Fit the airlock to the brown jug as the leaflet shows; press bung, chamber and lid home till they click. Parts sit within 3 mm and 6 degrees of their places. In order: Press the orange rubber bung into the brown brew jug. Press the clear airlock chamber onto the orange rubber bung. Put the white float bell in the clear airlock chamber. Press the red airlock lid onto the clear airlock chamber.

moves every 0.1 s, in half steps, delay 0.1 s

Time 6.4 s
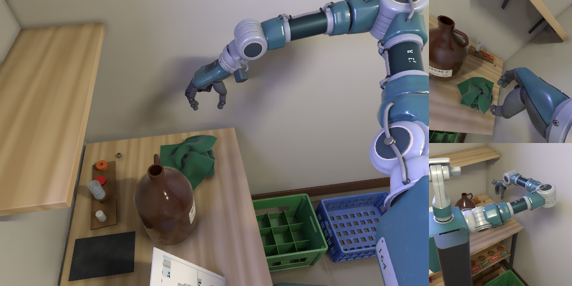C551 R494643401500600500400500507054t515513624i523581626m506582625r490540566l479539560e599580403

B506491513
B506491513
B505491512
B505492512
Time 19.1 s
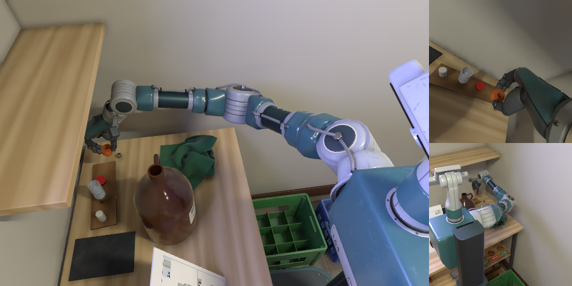C551 R416678388500600501400500494025t515526624i524565625m506566625r490541558l478541552e520645401

R570434454500492500500t503529490l500501499
R563432451498490500500
R559428449498490498500r499501499
R555426447500492498500
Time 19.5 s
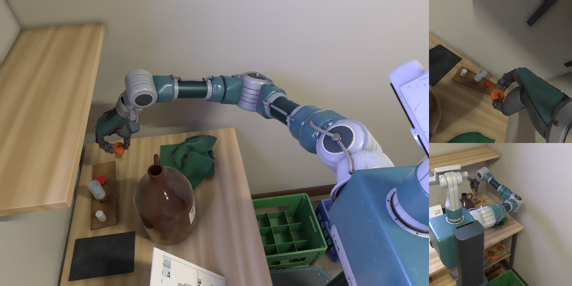C551 R430664379499600501401499488024t516526624i525564625m507566625r490542557l478542551e529640408

R551424445500492498500
R549424443498490498500
R549426443498492500500
R551428441500492500500e484478497
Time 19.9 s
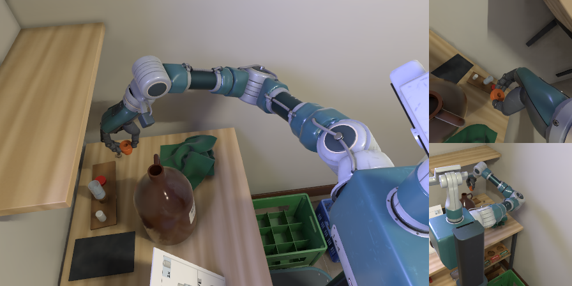C551 R441649367500600500402500481024t516526624i525564625m507566625r489542556l478542551e529635410

R553430439500492500500
R557440441500494498500
R561454445500494498500
R558470455
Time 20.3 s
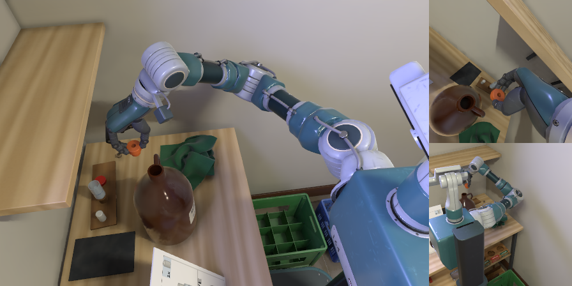C551 R452634355500600500403500476024t516526624i525564625m507566625r489542556l478542551e525631408

R552484463
R541492474
R527494483
R514498491
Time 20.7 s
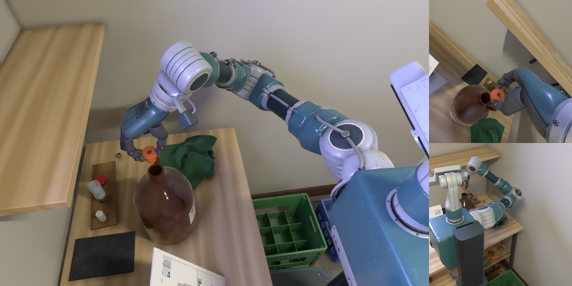C551 R463630347500600500403500475024t516526624i525564625m507566625r489542556l478542551e524630408

hold
hold
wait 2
R504498496
hold
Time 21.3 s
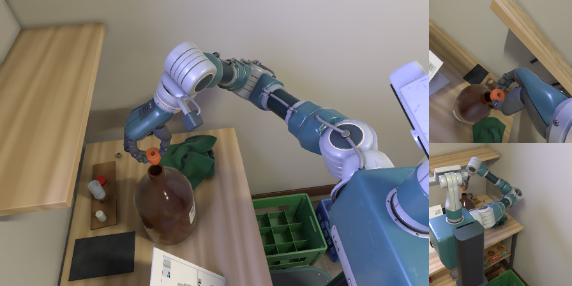C551 R465630346500600500403500475024t516526624i525564625m507566625r489542556l478542551e524630408

R502500496
Rt504529490r500501500
hold
R502498498
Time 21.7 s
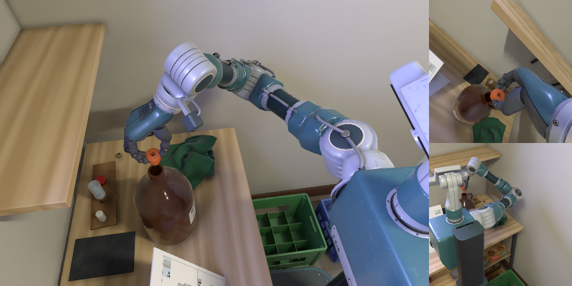C551 R465630345500600500403500475024t516526624i525564625m507566625r489542556l478542551e524630408

R502500498
R500512496
R498526496498500500500
R498530496
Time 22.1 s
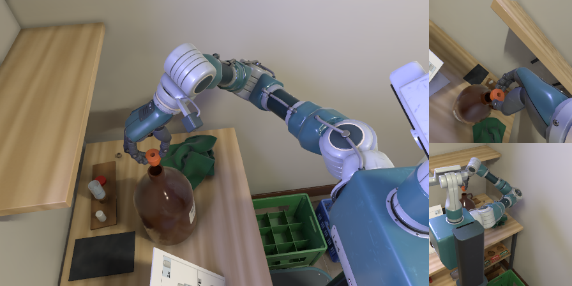C551 R464631345500600500403500475024t516526624i525564625m507565625r490543556l478542551e524630408

R500530496498500502500
R502526496
R504520498
R502518498
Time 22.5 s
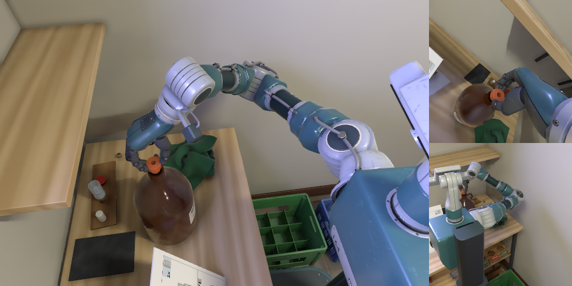C551 R464638345500600499403499475025t517525624i525564625m507566625r490543556l478542551e528632410

R502518498
R502518498
R504520498
R504518496
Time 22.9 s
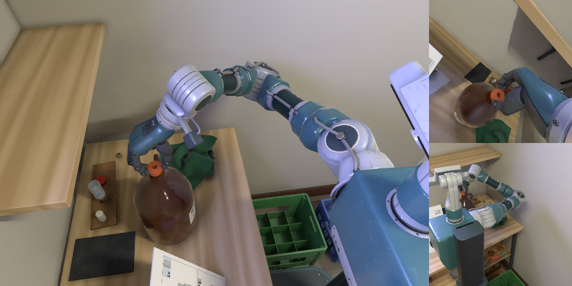C551 R464642345500600499403499475026t517524624i525564625m507566625r490543556l478542551e530633411

R502522496
R502526498
R502528498t501531489
R502528496
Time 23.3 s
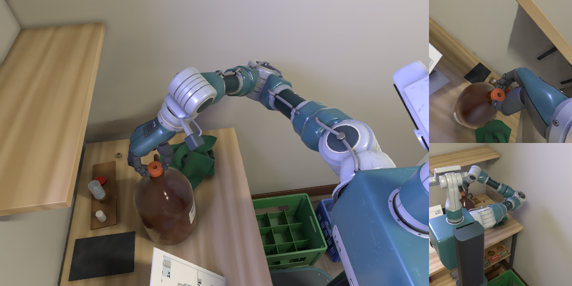C551 R464643345498600498403498475026t517525624i525564625m507566624r490543556l478542551e531633411

hold
hold
R502518498
R502508498
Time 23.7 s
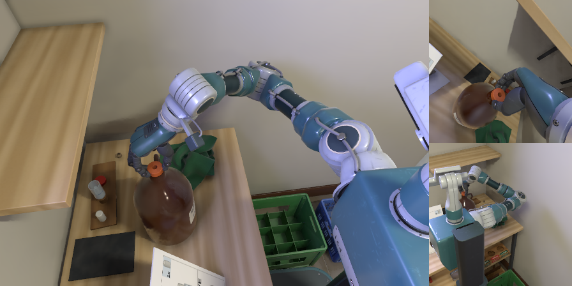C551 R464643345498600498403498475026t516524624i525564625m506566624r490543556l478542551e531633411

R502500498
R502492498
R502492498
hold
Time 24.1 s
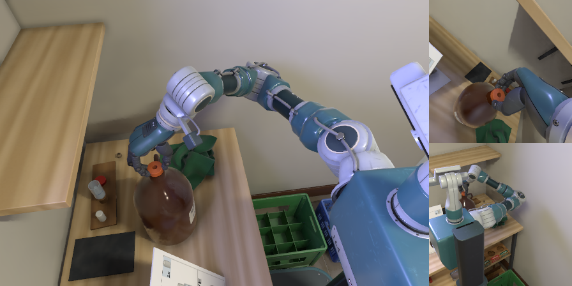C551 R464642345500600499403500475026t517524624i525564625m506566624r490543556l478542551e530633411

hold
Rt501516496i498492498m500493498
Rt500499500i500499500m500499500
Ri500501500m500501500
Rt500499500i500501500m500501500
Rt500499499i500502499m500502499
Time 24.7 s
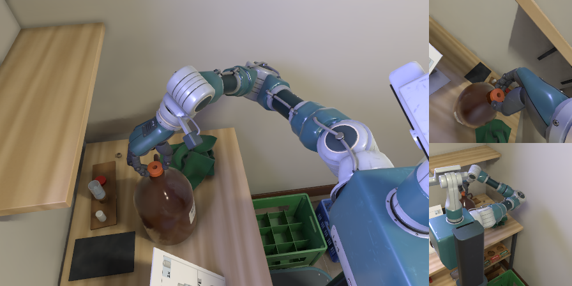C551 R463642345500600499403499475030t517522625i526566626m507568625r490543556l478542551e530633411

Rt500498499i500502499m500502499
Rt499493500i500510500m500509500r500498503l500499503
Rt499491500i499513500m500512501r500497504
Rt499494500m500508500r500498507l501498506
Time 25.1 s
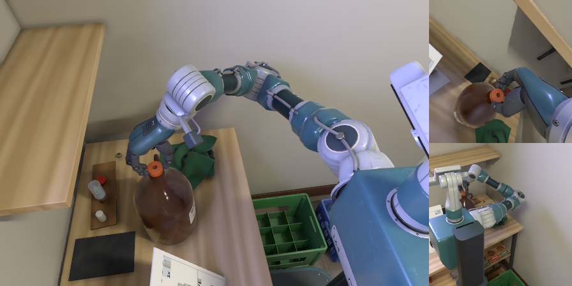C551 R464641345499600499403499475036t517519624i526570625m507571624r490542557l478542551e530633411

Ri498505500m500504500l501499503
Rt499500500i499501500r500500504l500500503
Rl500500502
R502490496r500500502
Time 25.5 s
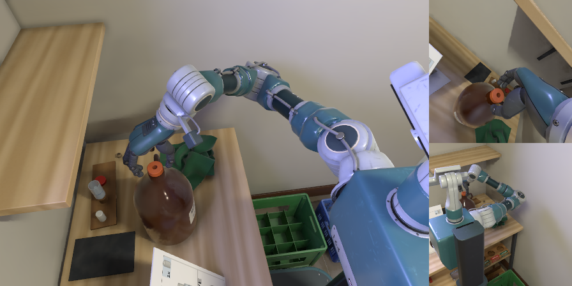C551 R464642345500600499403499475052t516513624i524580625m507580625r490540564l478540557e530633411

R502476498
R500464506l501500501
R497458522500498500500
R488472547
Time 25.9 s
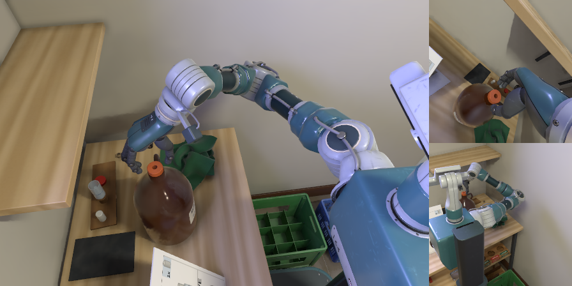C551 R463637346500600499403499475052t515513624i524580625m507580625r490540565l478540558e528632410

R478498573502496500500l500499501
R466524582
R458542574500496500500
R451556557500494500500
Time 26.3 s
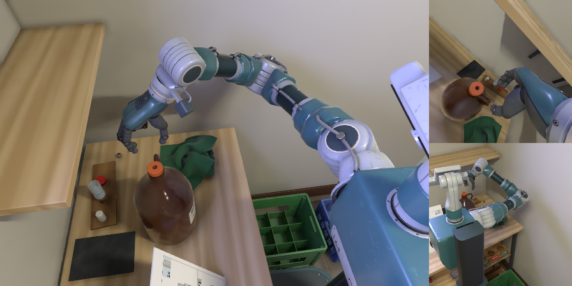C551 R458636360500600499404500472052t515513624i524580625m507580625r490540566l478539559e535629414

R444566539500494500500
R441574523502494502500
R439576513502494502500
R436574503500494502500
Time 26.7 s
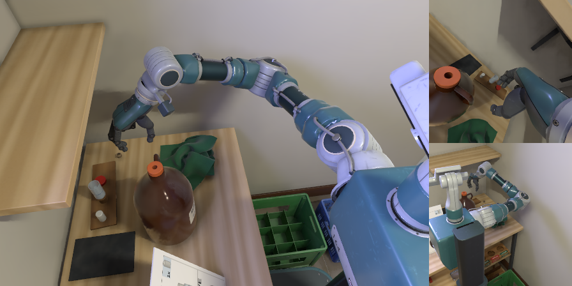C551 R446650370501600499405500468052t515513624i524580625m507580625r490540566l478539560e536633413

R432572496500494502500
R427566490502494502500
R423558484502496502500
R419548476500496502500
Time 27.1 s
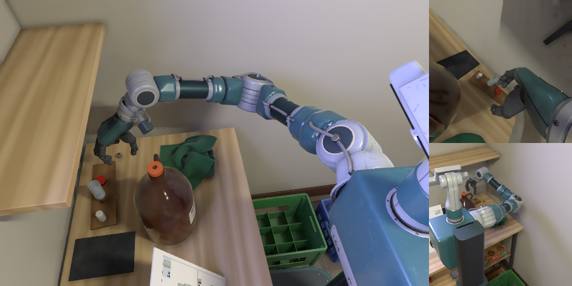C551 R431667371500600499407500463052t515513624i524580625m507580625r490540566l478539560e527642406

R416534472500496502500
R424524472502496502500
R441520473
R459520480
